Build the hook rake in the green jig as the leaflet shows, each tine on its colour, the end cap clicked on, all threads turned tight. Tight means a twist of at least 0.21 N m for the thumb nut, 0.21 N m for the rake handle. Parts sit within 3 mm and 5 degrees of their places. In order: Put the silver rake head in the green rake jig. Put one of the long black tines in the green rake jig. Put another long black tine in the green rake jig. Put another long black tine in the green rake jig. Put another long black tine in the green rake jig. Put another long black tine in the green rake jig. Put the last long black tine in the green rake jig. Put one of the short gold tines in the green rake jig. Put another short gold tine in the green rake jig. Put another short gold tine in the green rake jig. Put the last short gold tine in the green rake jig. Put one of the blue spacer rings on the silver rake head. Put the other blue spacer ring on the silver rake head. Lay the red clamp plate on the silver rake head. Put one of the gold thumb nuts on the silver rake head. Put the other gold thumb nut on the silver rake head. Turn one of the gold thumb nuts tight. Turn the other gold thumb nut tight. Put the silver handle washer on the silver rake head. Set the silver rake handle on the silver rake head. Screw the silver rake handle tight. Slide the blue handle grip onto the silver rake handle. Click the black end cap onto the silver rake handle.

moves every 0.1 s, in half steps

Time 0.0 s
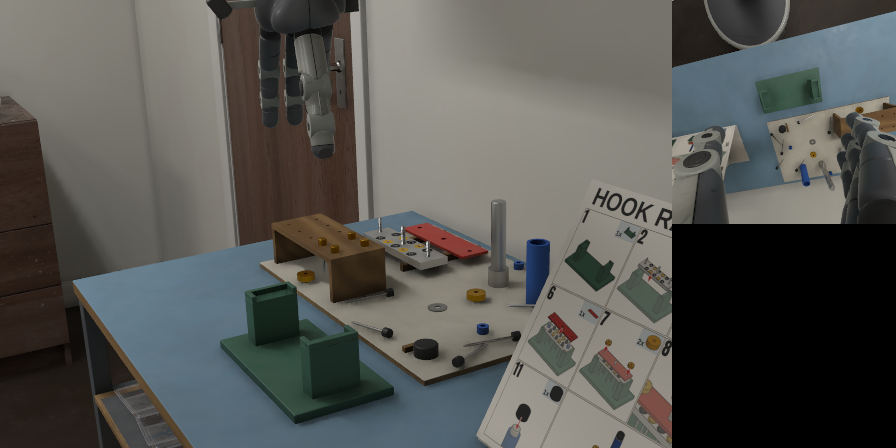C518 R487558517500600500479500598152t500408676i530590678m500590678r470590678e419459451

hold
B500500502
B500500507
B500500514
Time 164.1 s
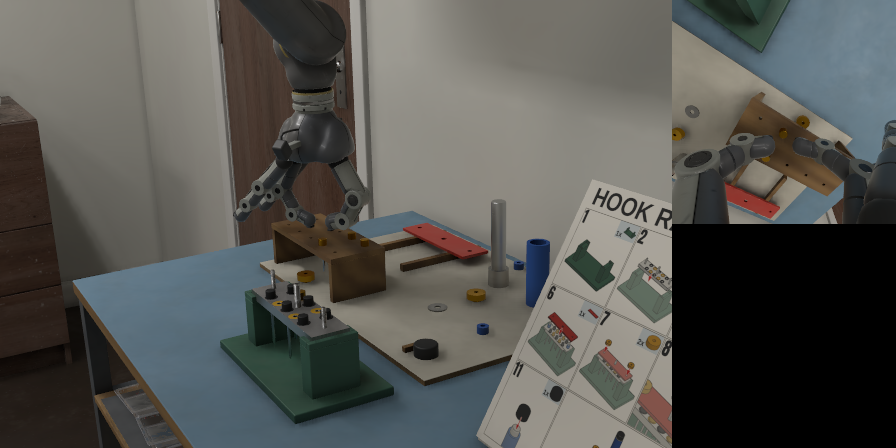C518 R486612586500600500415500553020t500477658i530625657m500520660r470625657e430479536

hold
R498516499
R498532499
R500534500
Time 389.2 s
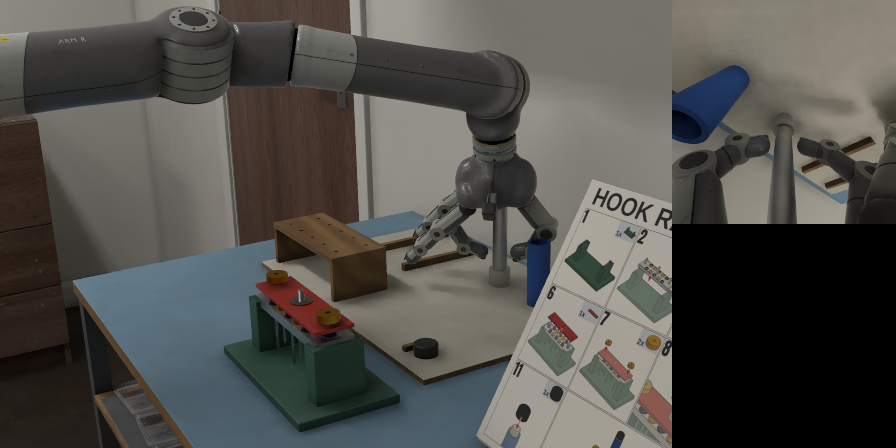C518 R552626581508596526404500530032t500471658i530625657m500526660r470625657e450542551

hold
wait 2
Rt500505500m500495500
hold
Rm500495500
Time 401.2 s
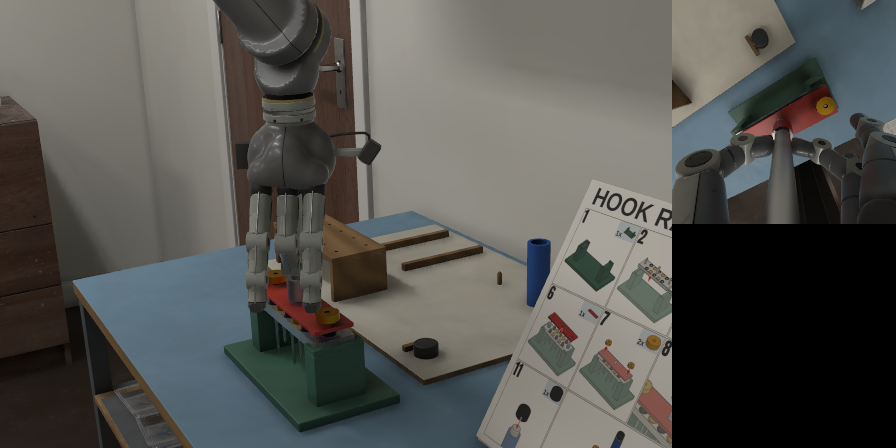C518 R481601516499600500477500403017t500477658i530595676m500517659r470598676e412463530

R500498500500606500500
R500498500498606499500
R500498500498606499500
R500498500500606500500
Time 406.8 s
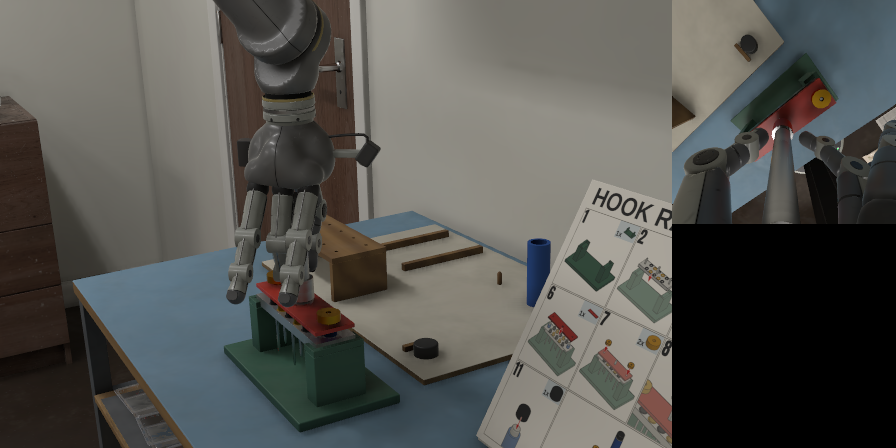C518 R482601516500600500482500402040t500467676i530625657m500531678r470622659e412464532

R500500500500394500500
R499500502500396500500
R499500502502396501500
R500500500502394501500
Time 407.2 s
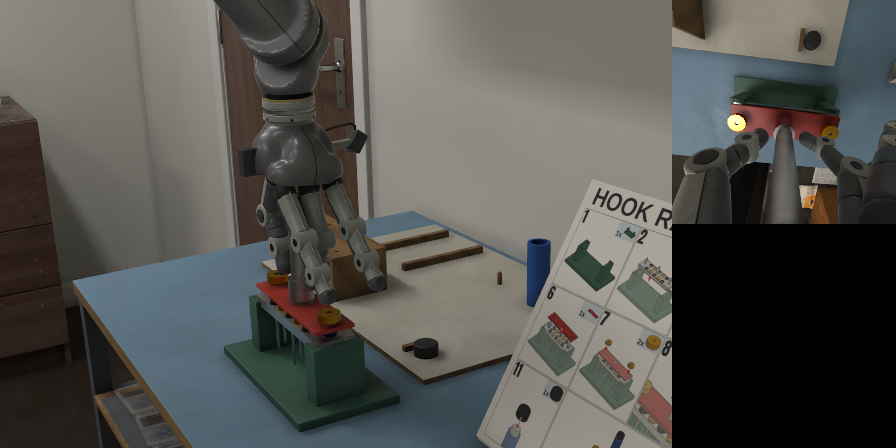C518 R481601516499600500560500420040t500467676i530625657m500531678r470622659e413462524

R501498498500394500500
R498500499500394500500
R498504499500394500500
R500506500500394500500
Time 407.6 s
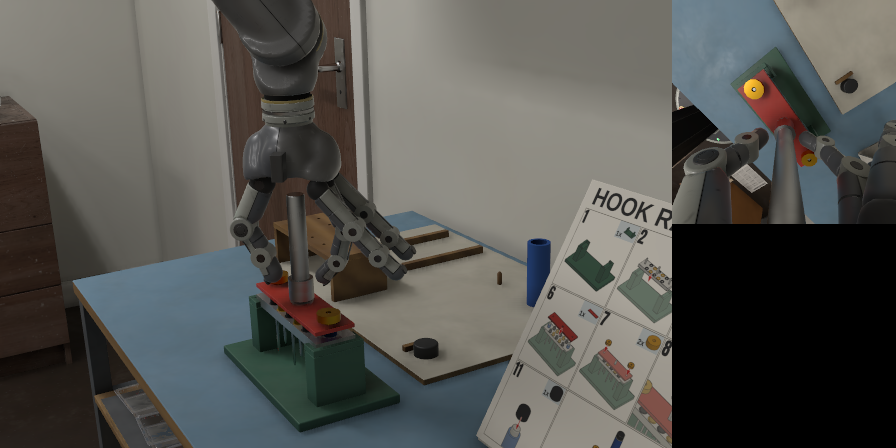C518 R481602516500600499600500490040t500467676i530625657m500531678r470622659e414460516

R500506500502394501500
R500506500502394501500
R501506498500394500500
R500506500500406500500
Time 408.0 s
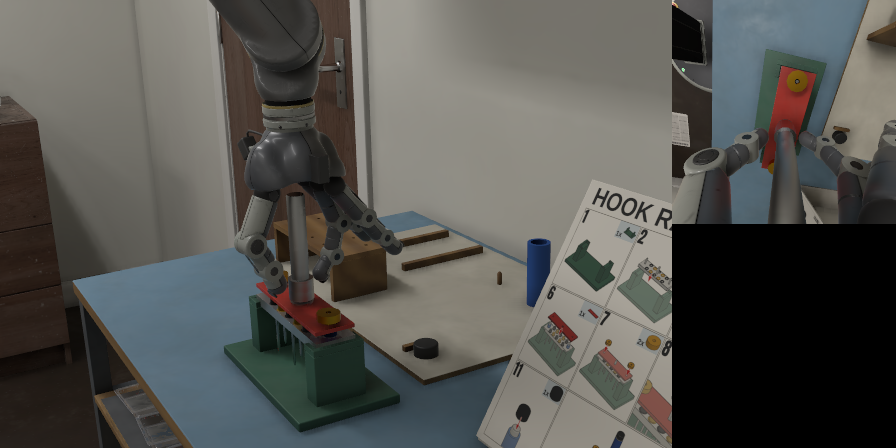C518 R482603516500600500581500559040t500467676i530625657m500531678r470622659e415461510

R500506500500428500500
R500504500500456500500
R500502500500482500500
hold
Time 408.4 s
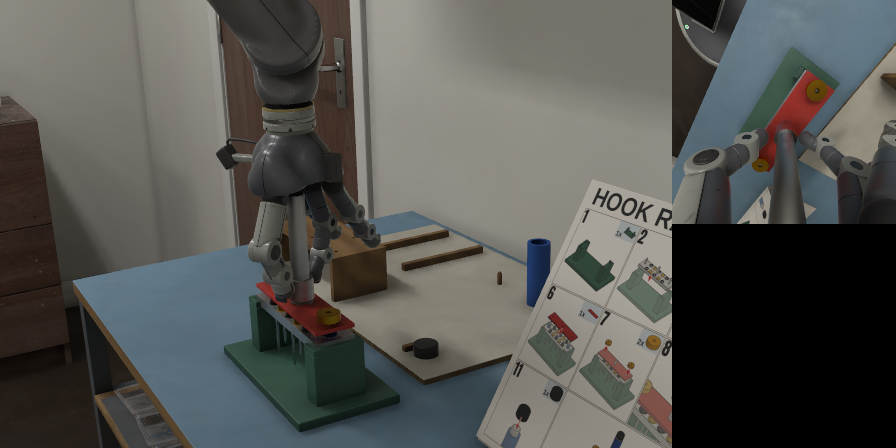C518 R482604516500600500553500585040t500467676i530625657m500531678r470622659e416461507

hold
hold
hold
R499500502
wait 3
Rt500505500m500496500r500503497
R499500502
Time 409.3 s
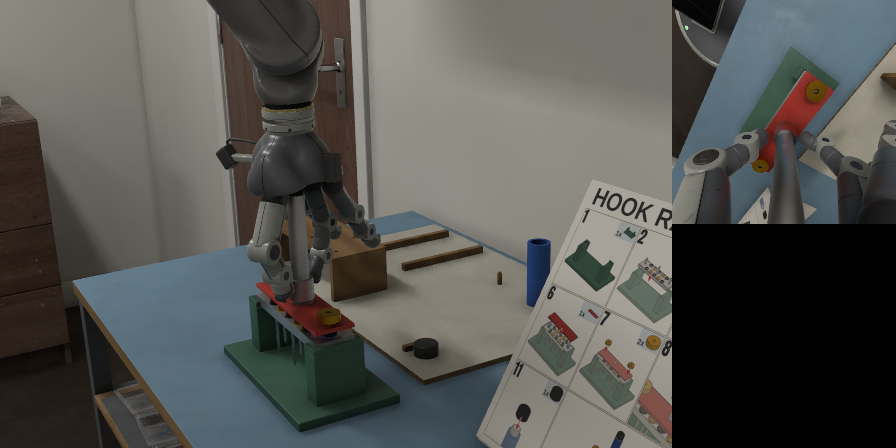C518 R481604516500600500554500584039t500468676i530625657m500530678r470622659e416461507

R499500502500502500500t500505500m500496500
Rt500505500m500496500r500503497
Rt500505500m500496500
R500500500500504500500t500505500m500496500
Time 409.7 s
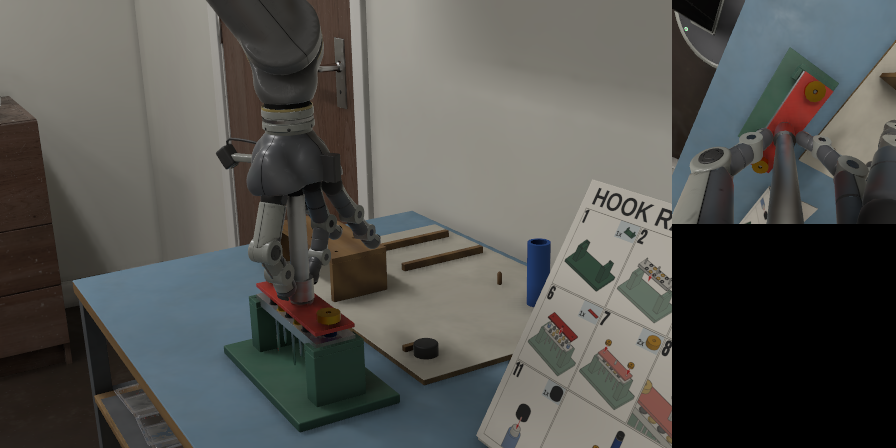C518 R481604516500600500554500584029t500474676i530625657m500526678r470621660e416461507

R500500500500526500500t500505500m500501500
R500500500500552500500t500501499m500498499
R500500500500578500500t500504498i500498502m500492497r500501499
R502500501500598500500t500507497i500493506m500485495r500497502
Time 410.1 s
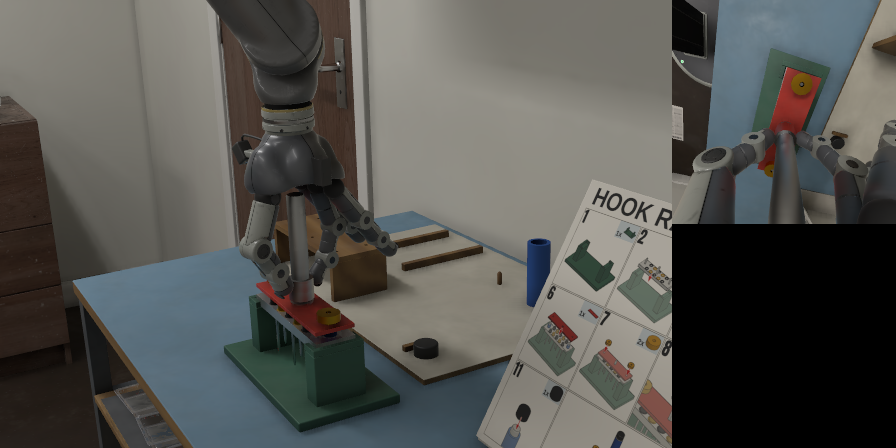C518 R481604516500600500582500558026t500476676i530624657m500525678r470621661e416461510

R500500500500606500500t500509497i500490508m500485495r500493505
R500498500500608500500i500491507m500486496r500493505
R500498500500608500500i500492506r500496503
R498500499500608500500i500492505r500499501
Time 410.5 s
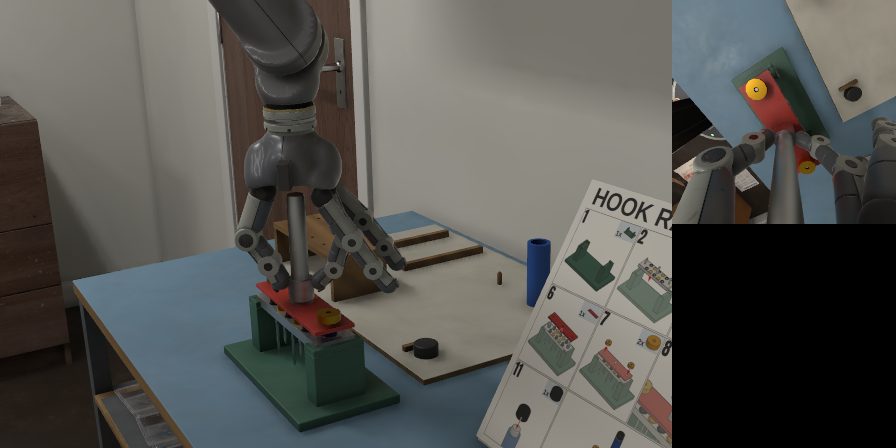C518 R481604516500600500598500479024t500476675i530614665m500524677r470608670e415462517

R498500499500606500500i500492505
R498498499500606500500i500492505r500501499
R498498499500608500500i500492505
R498500499498608499500i500492505
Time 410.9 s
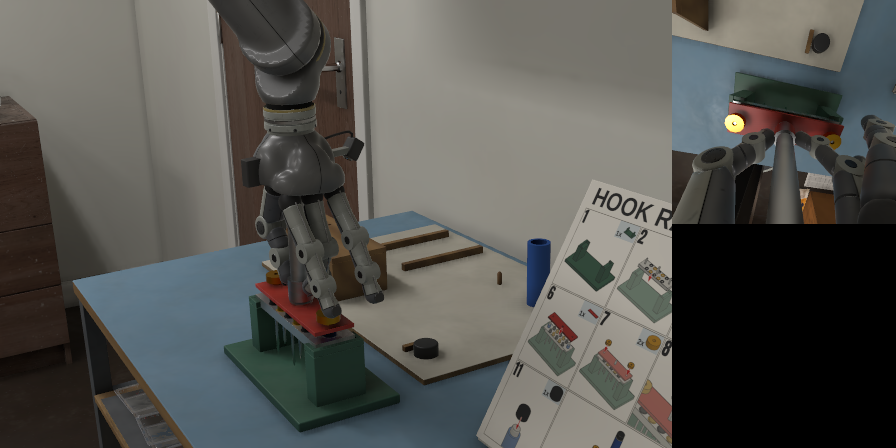C518 R482604516500600500559500419024t500476675i530606671m500523677r470608670e414463524

R498500499498608499500i500494503r500497502
R498498499500608500500r500495503
R497500500500606500500
R497500500500606500500i500497501r500498501
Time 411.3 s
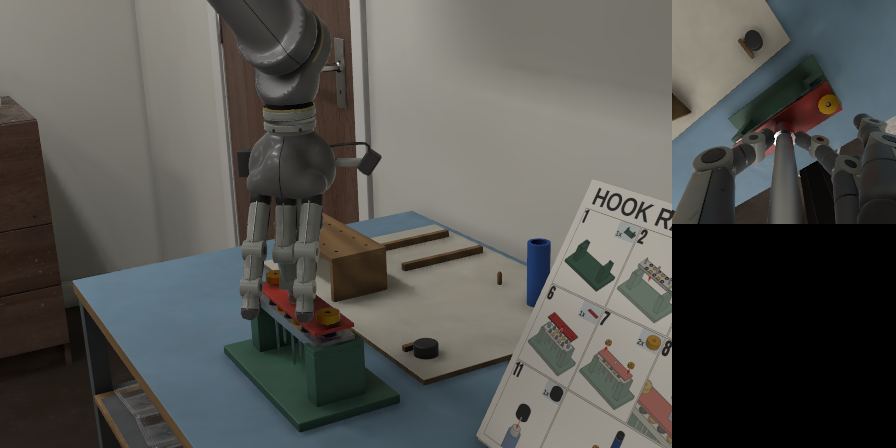C518 R482604516500600500469500405024t500476675i530599675m500523677r470604672e413465533

R497500500500606500500i500496501r500498501
R497500500500608500500
R497500500500608500500e497520544
R497500500500606500500r500498501
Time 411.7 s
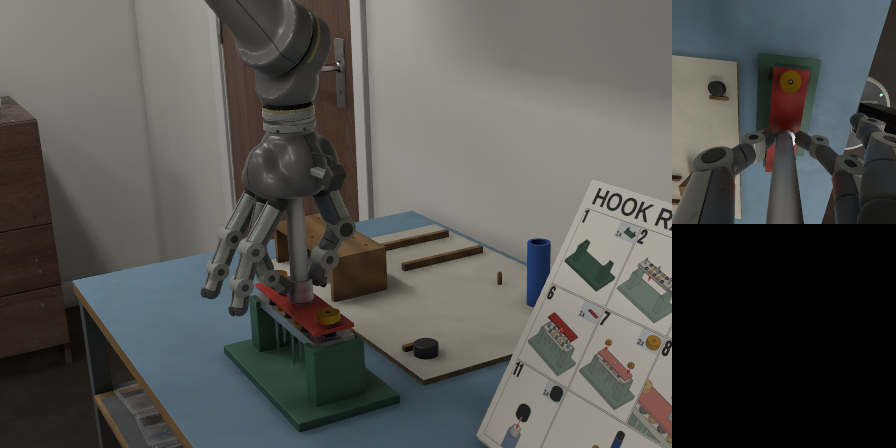C518 R482604516500600500409500459024t500476676i530595676m500523677r470603673e413469543

R497498500500598500500
R497498500499586502500
R499500502502562501500r500498501
R500500500500536500500
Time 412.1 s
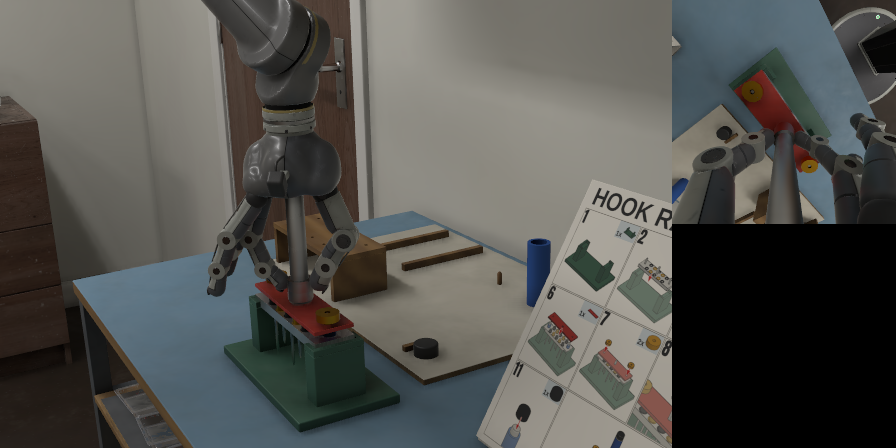C518 R482604516500600500402500522024t500476676i530595676m500523677r470601674e412475553

R500498500500516500500
hold
hold
Rt500507498m500491497r500499500
Rt500502499m500497499
